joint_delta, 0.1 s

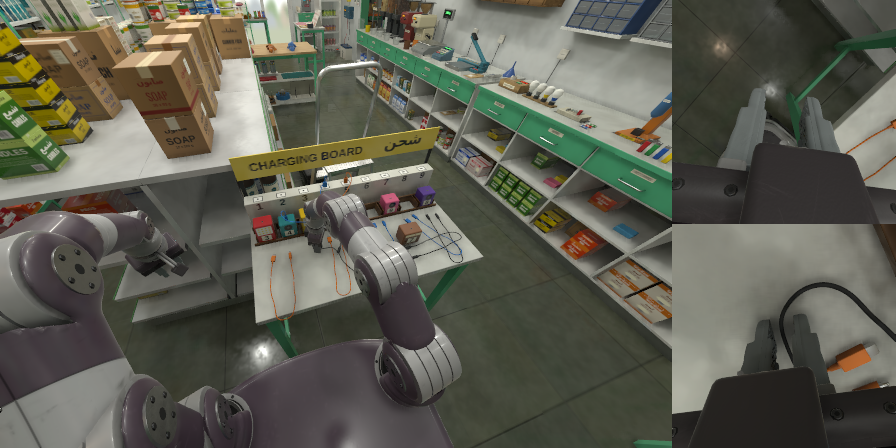R joints -9 57 23 55 0 45 -54, 567 -108 12, 0 0 -100, 89 -45 0, 18. L joints 15 0 36 93 -11 34 27, 460 323 233, 26 18 -95, 56 -83 -1, 31. Torso joints 701. Base. Camera 19 -22 775, 64 -19 -74, -29 -96 0

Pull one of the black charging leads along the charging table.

R500500500500500500500482 B500500500
